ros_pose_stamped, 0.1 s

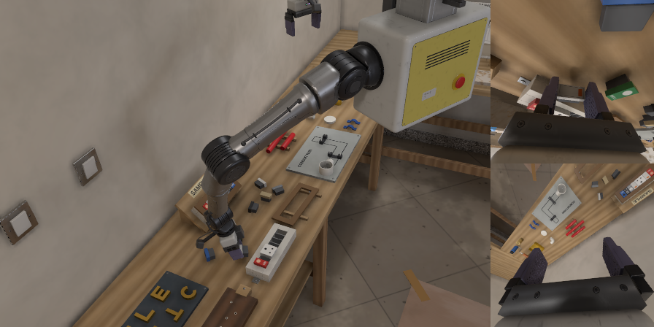R 444 68 630, 0 0 -100, 0 100 0, 94. L 182 543 46, -14 -21 -97, 90 -43 -3, 44. Base. Camera -789 943 1208, 72 -35 -60, -49 -86 -9
right_pose: {position: {x: 0.4437, y: 0.0681, z: 0.6300}, orientation: {x: 0.000, y: 1.000, z: 0.000, w: 0.000}}
right_gripper: {position: 0.0940}
left_pose: {position: {x: 0.1818, y: 0.5426, z: 0.0459}, orientation: {x: 0.839, y: 0.530, z: -0.113, w: 0.051}}
left_gripper: {position: 0.0435}
base: {forward: 0.0000, left: 0.0000, turn_left: 0.000}

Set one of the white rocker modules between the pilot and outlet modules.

right_pose: {position: {x: 0.4437, y: 0.0678, z: 0.6299}, orientation: {x: 0.000, y: 1.000, z: 0.000, w: 0.000}}
left_pose: {position: {x: 0.1767, y: 0.5372, z: 0.0669}, orientation: {x: 0.817, y: 0.571, z: -0.078, w: -0.006}}
left_gripper: {position: 0.0325}
